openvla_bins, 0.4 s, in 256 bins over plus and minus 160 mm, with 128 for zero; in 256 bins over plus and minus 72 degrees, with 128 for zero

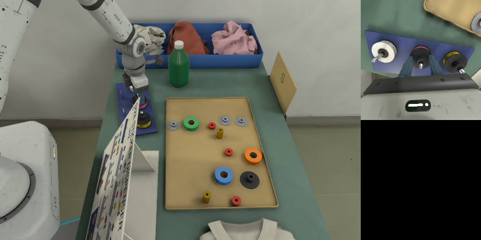R -153 -84 971, -1 67 75, 46 67 -58, 39. Base. Camera 720, 1 -66 -75

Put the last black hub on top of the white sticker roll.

128 117 115 128 128 128 90 128 128 128
